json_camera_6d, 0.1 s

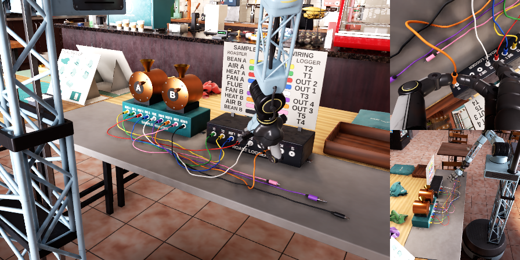R 241 72 1159, 16 60 78, -41 -68 61, 6, tips 0 -17 158, 30 94 177, 0 13 161, -30 94 177. Base. Camera 586, 3 -93 -36
{"arm": {"position": [0.241, 0.072, 1.159], "rotation": [-0.900, 0.414, -0.138, -0.407, -0.682, 0.608], "gripper": 0.006, "thumb": [0.000, -0.017, 0.158], "index": [0.030, 0.094, 0.177], "middle": [0.000, 0.013, 0.161], "ring": [-0.030, 0.094, 0.177]}, "base": [0.000, 0.000, 0.000]}

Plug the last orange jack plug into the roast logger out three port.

{"arm": {"position": [0.221, 0.068, 1.202], "rotation": [-0.823, 0.472, -0.316, -0.568, -0.697, 0.438], "gripper": 0.000, "thumb": [0.000, -0.002, 0.149], "index": [0.030, 0.094, 0.177], "middle": [0.000, -0.010, 0.145], "ring": [-0.030, 0.094, 0.177]}, "base": [0.000, 0.000, 0.000]}
